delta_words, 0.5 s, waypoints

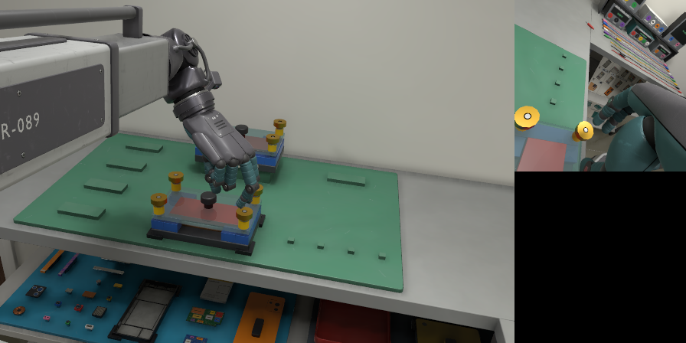R -21 422 712, 0 100 0, 81 0 -59, 42, tips 15 20 122, 24 77 122, 6 76 123, -8 30 70, -18 30 62. Base. Camera 536, 3 47 88, 100 -5 0

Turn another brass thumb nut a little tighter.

R left 67 up 1 away 14 ccw 44 open 3t500498500i500501500m500502500r500502506l500502504 B500500500
